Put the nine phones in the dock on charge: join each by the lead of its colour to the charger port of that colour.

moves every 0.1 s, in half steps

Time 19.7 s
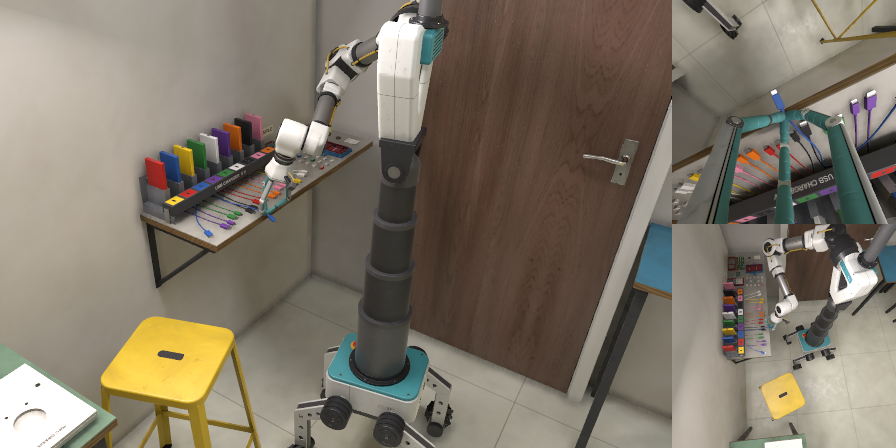C531 R455728641470594517405471496000t500496701i507505701m495504701e510629708

R541530469521508543500
R535532475523508543500
R522530483521506539500
R510528490517504532500e511548462
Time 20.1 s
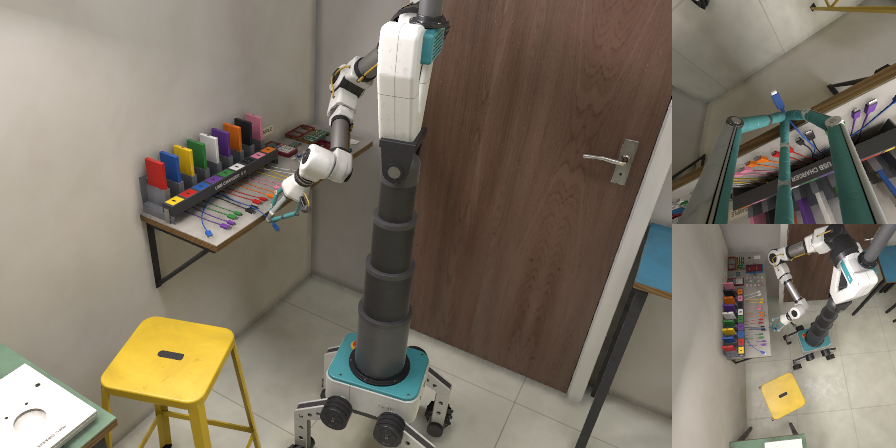C531 R459733639451582530413450495000t500496701i507505701m495504701e514642700

R502520496511500522500
hold
hold
hold
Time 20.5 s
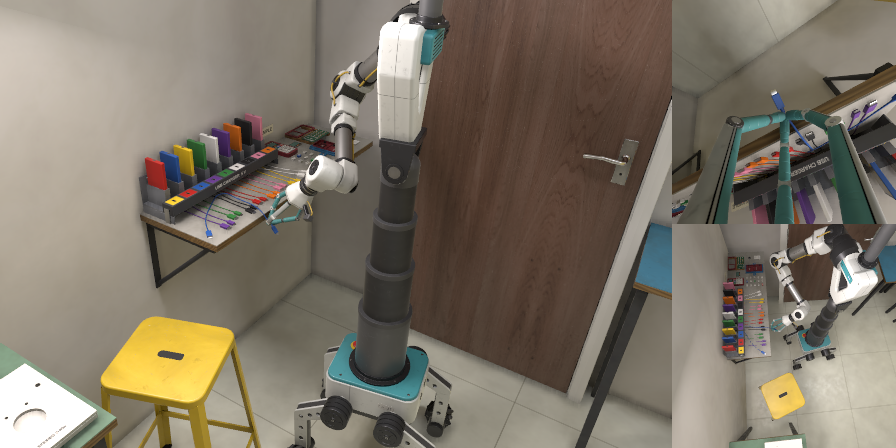C531 R459735639445577533417444493000t500496701i507505701m495504701e514646697

hold
Rt500508497i491494496
Rt500504498i494496497m505496497
Rt500495498i501500498m497500498
Rt500489499i505503499m492504499
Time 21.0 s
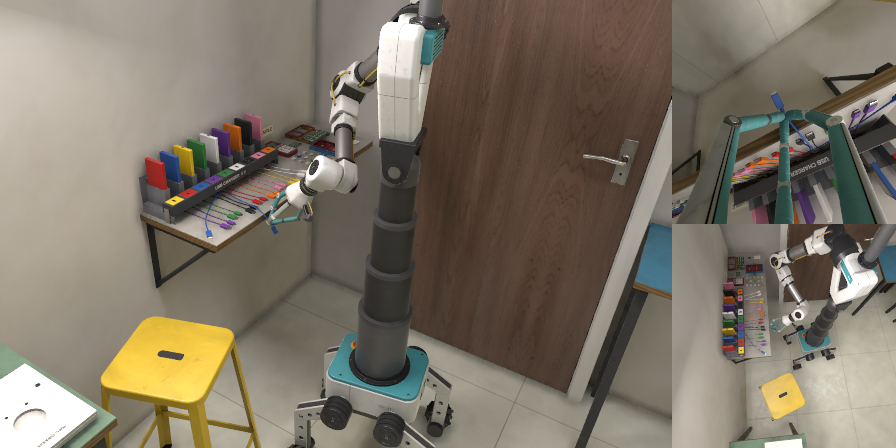C531 R459735639445577533417444493003t500493700i508505700m494503699e514646697

Rt500489499i506503499m491505499
hold
Rt500498500m498501500
hold
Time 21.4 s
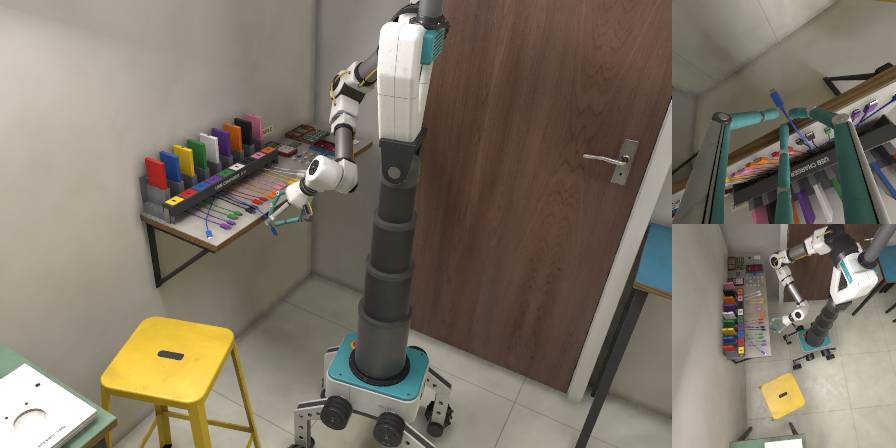C531 R459735639445577533417444493019t500484699i514508700m486508699e514646697

hold
hold
hold
hold
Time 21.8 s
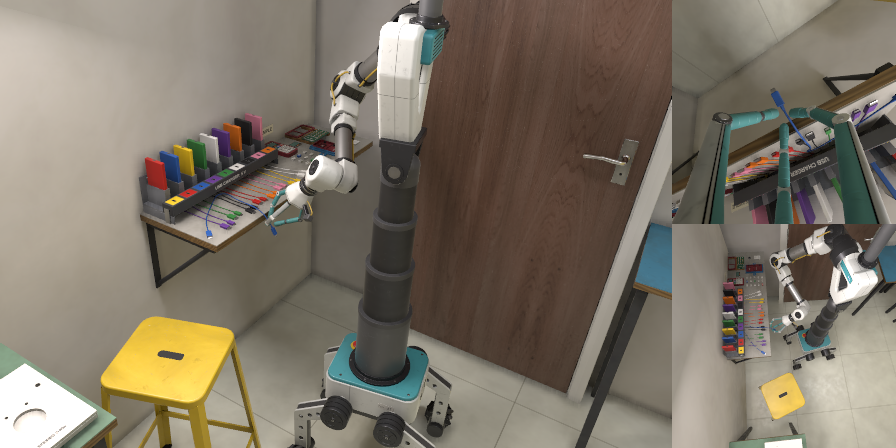C531 R459735639445577533417444493019t500484700i514508700m487508699e514646697

hold
hold
R498500496494506494500t500502500i498499500m502499500
R496502496484512486500t500504498i494497498m505497498
